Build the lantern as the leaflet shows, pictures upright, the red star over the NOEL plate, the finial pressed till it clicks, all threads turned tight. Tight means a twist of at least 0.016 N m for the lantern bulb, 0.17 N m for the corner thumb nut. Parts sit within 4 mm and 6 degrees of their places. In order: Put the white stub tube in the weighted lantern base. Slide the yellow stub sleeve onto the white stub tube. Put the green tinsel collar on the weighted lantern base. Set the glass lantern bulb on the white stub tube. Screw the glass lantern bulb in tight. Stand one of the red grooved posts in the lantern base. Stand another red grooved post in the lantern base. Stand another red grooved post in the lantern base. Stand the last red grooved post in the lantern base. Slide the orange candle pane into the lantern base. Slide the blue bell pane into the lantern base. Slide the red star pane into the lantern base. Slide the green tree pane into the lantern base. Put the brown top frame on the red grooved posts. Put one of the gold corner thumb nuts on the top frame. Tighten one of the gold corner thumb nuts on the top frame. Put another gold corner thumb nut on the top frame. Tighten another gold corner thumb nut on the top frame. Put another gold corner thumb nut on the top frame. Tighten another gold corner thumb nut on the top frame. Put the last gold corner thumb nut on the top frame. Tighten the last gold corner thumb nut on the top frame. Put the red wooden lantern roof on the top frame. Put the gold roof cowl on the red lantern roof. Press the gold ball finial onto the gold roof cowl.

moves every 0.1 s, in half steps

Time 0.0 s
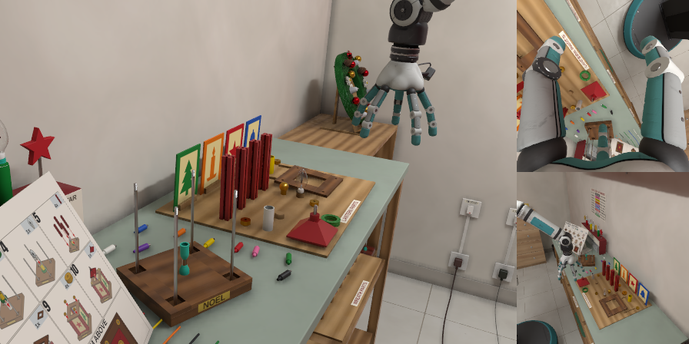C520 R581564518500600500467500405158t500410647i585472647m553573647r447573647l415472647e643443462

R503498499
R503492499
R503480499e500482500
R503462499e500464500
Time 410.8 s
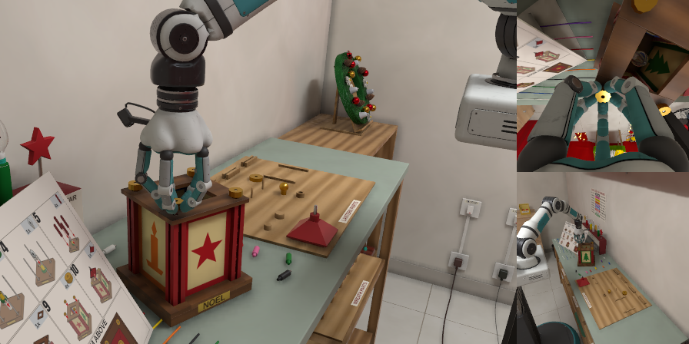C520 R474576428499600500599501515019t500482645i516494645m510514646r490514645l484495645e559464460

hold
hold
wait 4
R503502502
R503508502499508502500
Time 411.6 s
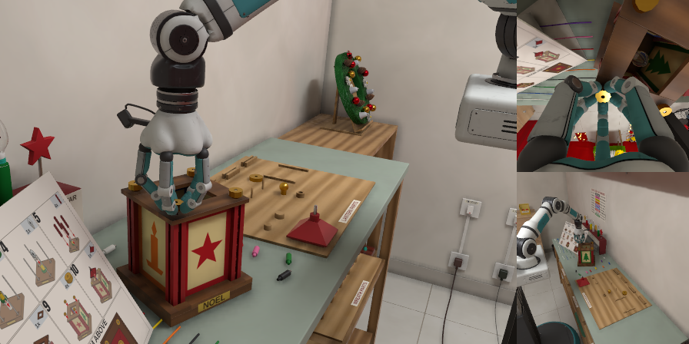C520 R474577428499600500599501515019t500482645i516495645m510514646r490514645l484495645e559465460

R503506502499542502500
R502500501499580502500
R502500501499600502500i481506488m485485488l520505488
R502498501500604500500
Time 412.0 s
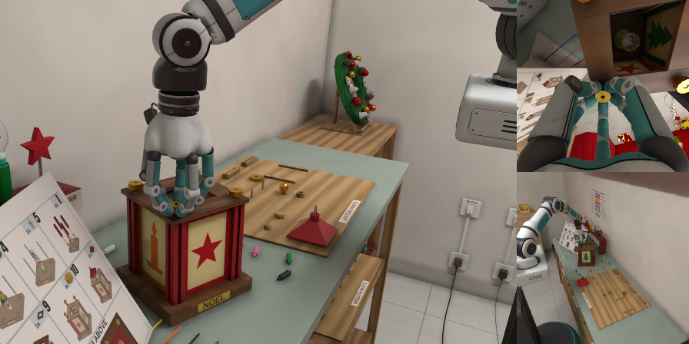C520 R474577428498600500591502458019t500483645i516494645m511514646r490514645l484495645e559465459

R502498501500604500500
R502500501500602500500
R502498501499602502500
R500498500500604500500
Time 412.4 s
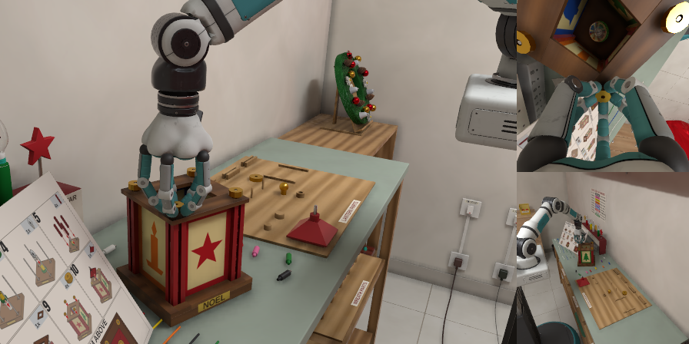C520 R474577428499600501536501407019t500483645i516494645m511514646r490514645l484495645e559465459

R500500500500604500500
R501498503502606501500
R501498503502608501500t499513493i481507488m484486487
R501500503500608500500
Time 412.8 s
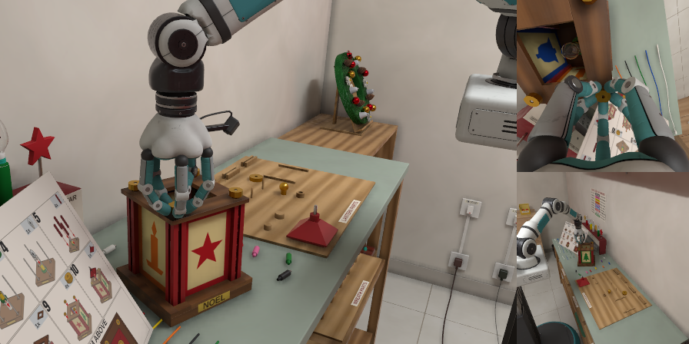C520 R474578428500600502460502409019t500482645i517495645m511514646r490514645l484495645e558466459

R501498503499608502500
R501498503499608502500
R501500503500608500500
R501500503500608500500
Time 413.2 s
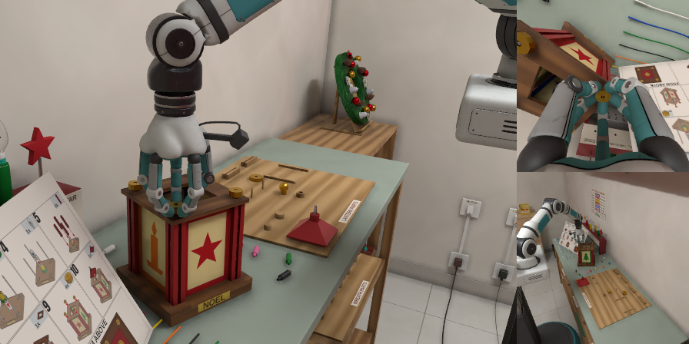C520 R474578428502600501406502465019t500482645i517495645m510514645r490514645l484494645e558467459

R502498504500608500500
R502498504499608502500
R502500504500608500500
R502500504500608500500
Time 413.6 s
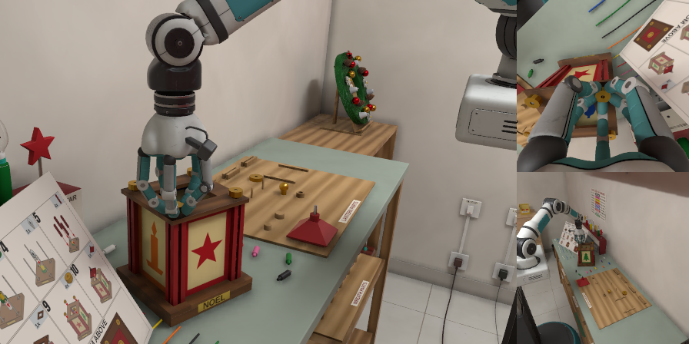C520 R474578428502600500410502543019t500482645i517495645m510514645r490514645l484494645e558467459

R502500504500608500500
R502498504500608500500t499513492i481505488m486485488l519507487
R502500504500610500500
R503500502500610500500
